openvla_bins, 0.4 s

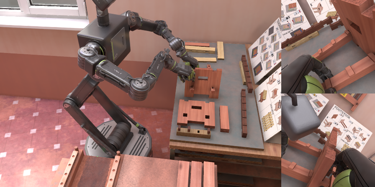R 274 -79 1685, 31 69 65, 94 -12 -31, 24, tips 15 21 125, 14 77 125, 6 43 74, -10 40 66, -22 39 59. L 320 -118 1832, 3 88 48, -99 -2 10, 16, tips 15 -31 124, 23 -62 126, 5 -62 125, -10 -43 56, -22 -42 51. Base. Camera 1972, -4 -76 -65

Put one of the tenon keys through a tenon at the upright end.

128 133 133 129 124 132 27 128 128 128 128 125 128 128 128 128 128 128 128 128 128 128 128 128 128 128 128 128 2 128 128 128 128 128 128 128 128 128 128 128 128 128 128 128 128 128 128
